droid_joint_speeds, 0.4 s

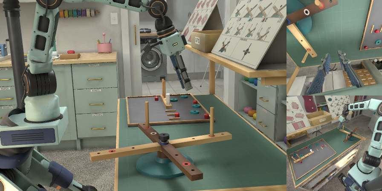R joints 63 25 57 92 -16 55 -13, 570 -152 970, 34 5 -94, -14 99 0, 28. Torso joints 201. Base. Camera 336 -1324 1204, 7 97 -22, 100 -8 -4

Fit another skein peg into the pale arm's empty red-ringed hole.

[-0.34, -0.13, 0.06, 0.22, -0.05, -0.14, 0.35, 0.80, -0.002, 0.000, 0.000, 0.000]
